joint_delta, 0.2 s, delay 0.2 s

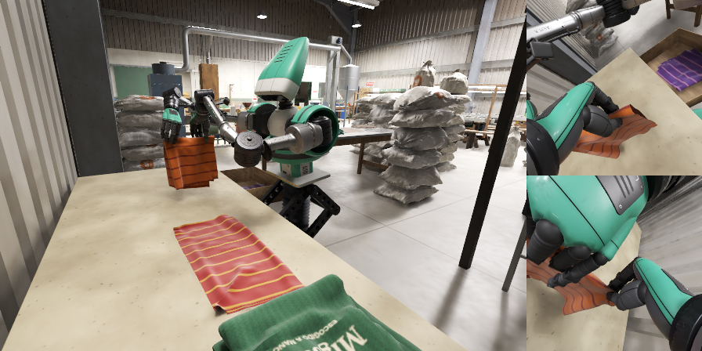R joints 99 58 -70 98 -66 75 127, 517 -170 1083, 25 2 -97, 0 100 3, 0, tips 15 35 124, 21 48 125, 5 49 126, -13 47 122, -28 49 109. L joints 86 2 -57 94 84 -84 -4, 374 -179 1078, -5 -3 -100, 0 100 -3, 0, tips 15 -32 124, 21 -46 124, 5 -47 125, -12 -47 122, -28 -86 110. Torso joints 229. Base. Camera 719 978 1268, -47 -83 -29, -87 49 1

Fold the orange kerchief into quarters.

R500502501502500499500500t505540479i497479489m500487493l500500500 L500500500503499500502500t505462481i498520489m500511494r500500500l500500500 B392494500
